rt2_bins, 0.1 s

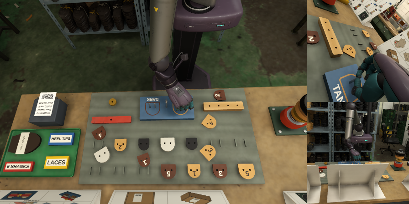R 452 -72 910, 8 7 -99, 76 64 11, 0, tips 18 37 105, 20 54 108, 7 45 65, -10 41 58, -22 41 52. Base. Camera 743 -155 1634, -39 -6 -92, 0 100 -7

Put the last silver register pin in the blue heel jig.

0 128 128 126 128 128 128 255 128 128 128 128 128 128 128 128 128 128 128 128 128 128 128 128 128 128
